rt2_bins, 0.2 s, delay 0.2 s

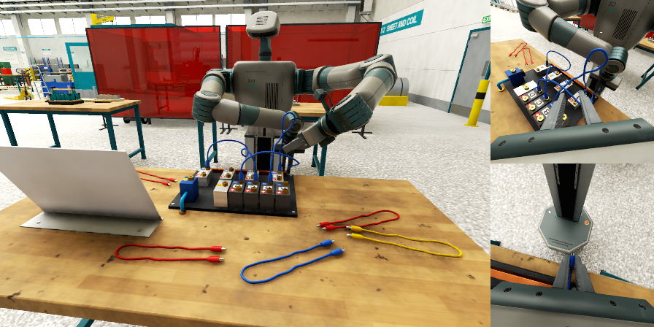R 314 126 871, -33 -5 -94, -14 99 0, 13. L 597 130 1076, -66 -51 -55, -72 65 26, 34. Base. Camera 1429 88 1327, -93 -12 -36, -13 99 0

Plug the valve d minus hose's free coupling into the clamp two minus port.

0 134 123 165 118 108 116 254 128 128 128 128 128 128 187 128 128 128
